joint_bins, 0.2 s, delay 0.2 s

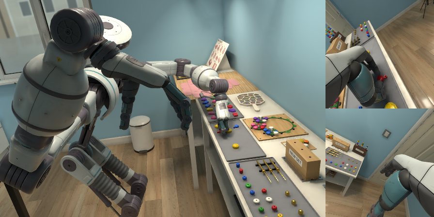R joints 16 82 65 97 87 -105 0, 476 -702 1299, 0 0 -100, 100 0 0, 119, tips 21 -14 152, 30 130 154, 6 130 155. L joints 104 47 -86 110 90 -52 -20, 651 41 864, 0 0 -100, -20 98 0, 7, tips 24 -38 133, 27 -75 136, 9 -55 82. Torso joints 409. Camera 611 -1231 1546, -19 91 -37, 98 15 -13

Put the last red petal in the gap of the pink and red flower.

128 128 128 128 128 128 128 255 128 128 128 128 128 128 128 128 128 134 128 127 123 99 128 187 0 128 128 128 128 128 128 128 128 128 128
